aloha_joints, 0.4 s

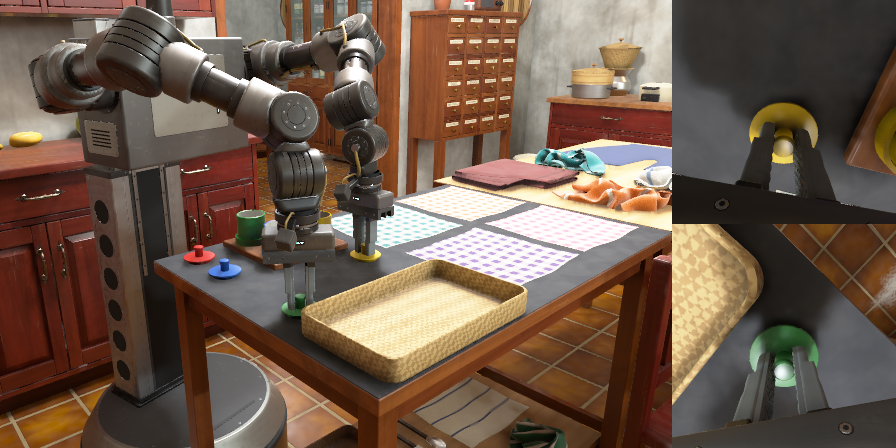R joints 102 15 -131 71 -57 23 -163, 631 -224 23, 0 0 -100, -75 -67 0, 18. L joints 103 -4 -127 74 -56 22 70, 579 40 24, 0 0 -100, -98 17 0, 18. Torso joints 642. Base. Camera 1182 -866 418, -57 76 -30, 80 59 -1
[1.795, -0.063, -2.219, 1.293, -0.980, 0.386, 1.227, 0.16, 1.786, 0.261, -2.284, 1.243, -0.997, 0.400, -2.847, 0.16, 0.642, 0.000, 0.000, 0.000]

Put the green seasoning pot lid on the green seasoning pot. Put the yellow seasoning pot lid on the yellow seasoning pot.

[1.809, -0.060, -2.212, 1.300, -0.988, 0.394, 1.227, 0.00, 1.786, 0.261, -2.284, 1.243, -0.996, 0.399, -2.847, 0.00, 0.642, 0.000, 0.000, 0.000]
